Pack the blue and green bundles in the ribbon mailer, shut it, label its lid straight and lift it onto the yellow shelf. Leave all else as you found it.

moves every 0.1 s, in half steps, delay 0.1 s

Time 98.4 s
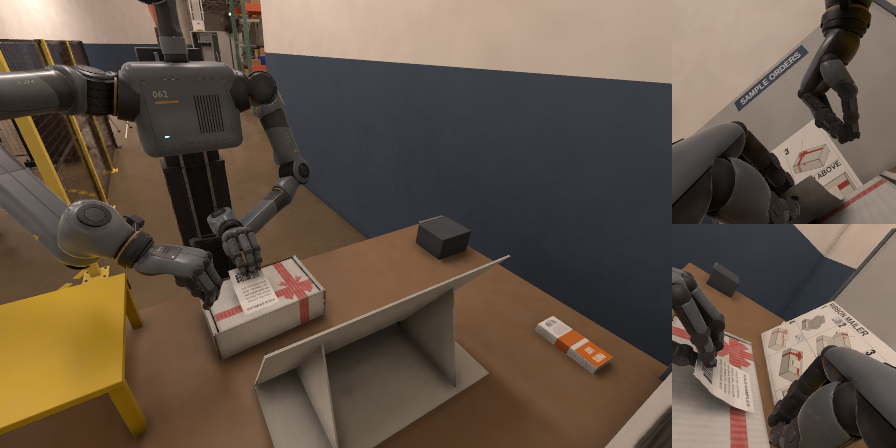C530 R442604364526597501597474504000t516539623i524549624m506550624r487551621e335523391 L450611392547552429469585542000t517460623i524449625m506448625r487452620e464597514

R574528538
R562532534
R539536520 L500500500
R514536507
R501532502
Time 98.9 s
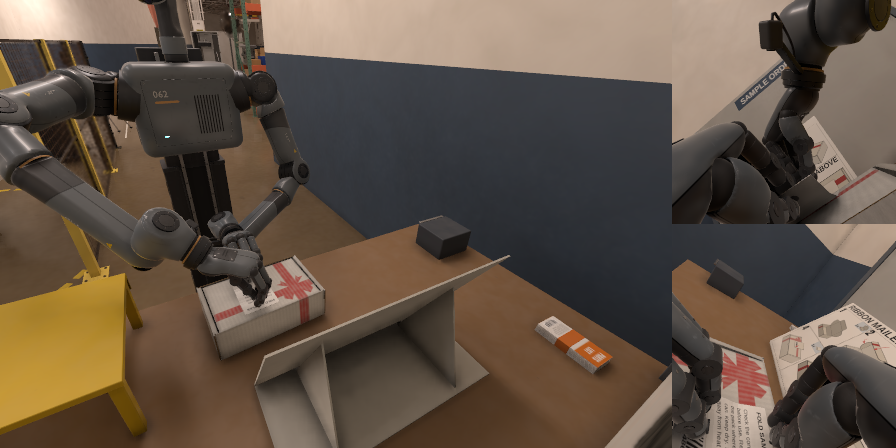C530 R460613373525597501597475504000t516539623i524549624m506550624r487551621e349531390 L450614393547551428470586542000t517460623i524449625m506448625r487452620e464598514

R499528503
R493522512t500502499 L502500499t502487495m500507496r500501500
R487522520t501508497i500499499m500498499 L502502496
R484520527t503513494i500494496m500495497 L502504496
R480518532t504514494i499493496 L502504496
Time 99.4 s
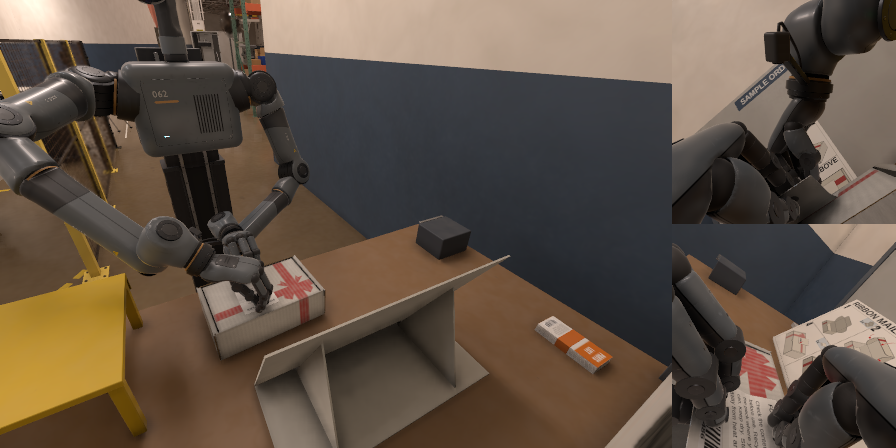C530 R459617375526596500596474504000t514543621i524550625m506551625r487551621e348536391 L450614393547551428470586542000t517461623i524449625m506448624r487453620e464597514

R480516532 L502504496
R482516531t504513495i499491496
R487516520 L504502495
Rt504513495 Lm500506497r500502499
hold
